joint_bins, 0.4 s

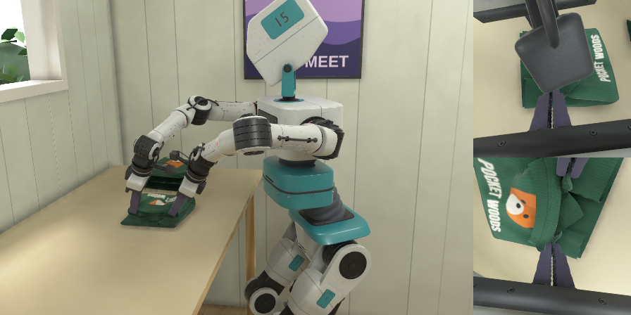R joints 101 -11 -120 48 -84 88 77, 592 -57 842, 19 -43 -88, 40 86 -33, 4. L joints 106 33 -116 118 66 -39 79, 468 2 841, 36 -47 -81, -40 -86 32, 4. Torso joints 269. Base. Camera 608 1421 1379, -24 -94 -25, -97 25 -2

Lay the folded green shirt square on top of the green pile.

139 154 136 168 128 109 147 80 135 113 130 130 121 105 139 79 128 128 128 128
